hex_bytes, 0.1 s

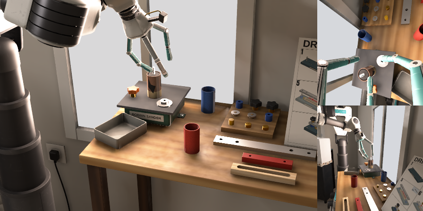R -14 598 1357, 37 89 27, -63 45 -63, 62, tips 0 -37 199, 33 19 199, -32 19 200. Camera 777, -2 47 88, 100 3 0

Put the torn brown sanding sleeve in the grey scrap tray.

7857F67F58A5837864A4A800800800800800800800800800
